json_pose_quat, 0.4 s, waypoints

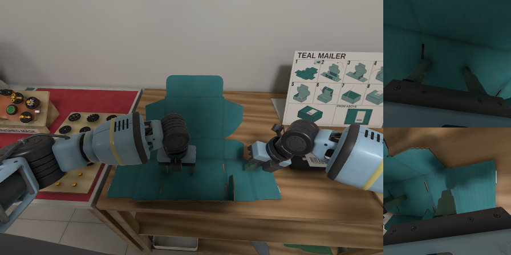R 514 -128 837, 10 37 -92, 12 -92 -36, 0. L 475 105 815, 3 0 -100, 12 -99 0, 76. Base. Head 9 46. Camera 171 12 1357, 69 11 -72, 16 -99 0
{"right": {"position": [0.514, -0.128, 0.837], "rotation": [0.188, -0.979, -0.051, -0.059], "gripper": 0.000}, "left": {"position": [0.475, 0.105, 0.815], "rotation": [0.000, -0.998, -0.058, -0.017], "gripper": 0.076}, "base": [0.000, 0.000, 0.000], "head": [0.157, 0.805]}

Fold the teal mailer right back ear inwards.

{"right": {"position": [0.611, -0.146, 0.828], "rotation": [0.251, -0.961, -0.039, -0.104]}, "left": {"position": [0.472, 0.105, 0.804], "rotation": [-0.001, -0.999, -0.053, -0.013]}}
